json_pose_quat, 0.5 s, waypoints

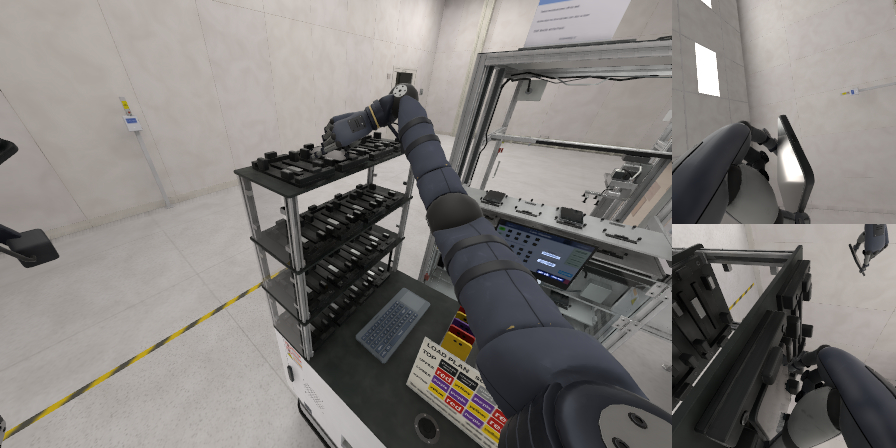R 708 -338 662, 77 17 -61, -22 98 0, 76, tips 15 -17 120, 15 105 123, 6 43 74, -10 40 66, -22 39 60. L 559 240 776, 64 75 -18, -74 52 -43, 47, tips 15 -5 124, 16 -89 125, 6 -45 63, -10 -43 56, -22 -42 51. Base. Head -29 32. Camera 130 -42 822, 75 -41 -52, -48 -88 0
{"right": {"position": [0.708, -0.338, 0.662], "rotation": [0.439, -0.098, 0.892, 0.048], "gripper": 0.076, "thumb": [0.015, -0.017, 0.120], "index": [0.015, 0.105, 0.123], "middle": [0.006, 0.043, 0.074], "ring": [-0.010, 0.040, 0.066], "little": [-0.022, 0.039, 0.060]}, "left": {"position": [0.559, 0.240, 0.776], "rotation": [0.627, -0.470, 0.607, 0.131], "gripper": 0.047, "thumb": [0.015, -0.005, 0.124], "index": [0.016, -0.089, 0.125], "middle": [0.006, -0.045, 0.063], "ring": [-0.010, -0.043, 0.056], "little": [-0.022, -0.042, 0.051]}, "base": [0.000, 0.000, 0.000], "head": [-0.498, 0.550]}

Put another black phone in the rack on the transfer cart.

{"right": {"position": [0.616, -0.367, 0.687], "rotation": [0.440, -0.098, 0.891, 0.049], "gripper": 0.072, "thumb": [0.015, -0.013, 0.122], "index": [0.015, 0.106, 0.123], "middle": [0.006, 0.044, 0.074], "ring": [-0.010, 0.040, 0.065], "little": [-0.021, 0.039, 0.060]}, "left": {"position": [0.557, 0.240, 0.777], "gripper": 0.031, "thumb": [0.016, -0.033, 0.121], "index": [0.017, -0.063, 0.122], "middle": [0.007, -0.045, 0.063], "ring": [-0.010, -0.042, 0.056]}, "head": [-0.496, 0.549]}
